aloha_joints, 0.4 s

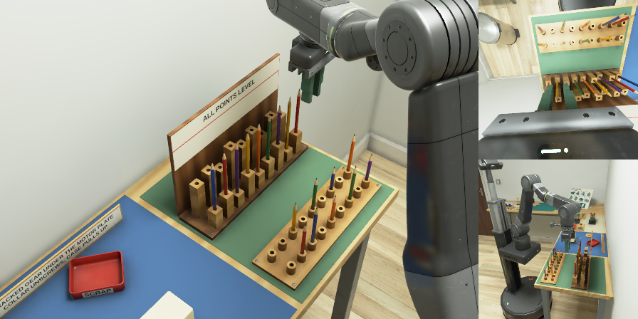R joints 14 36 64 0 80 -28, 584 -201 221, 0 0 -100, -23 97 0, 20. Torso joints 456. Base. Camera -34 456 890, 57 -44 -69, -61 -79 -1
[0.251, 0.621, 1.118, 0.005, 1.402, -0.487, 0.18, 0.456, 0.000, 0.000, 0.000]

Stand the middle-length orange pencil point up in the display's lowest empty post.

[0.382, 0.582, 1.305, 0.002, 1.258, -0.617, 0.18, 0.456, 0.000, 0.000, 0.000]
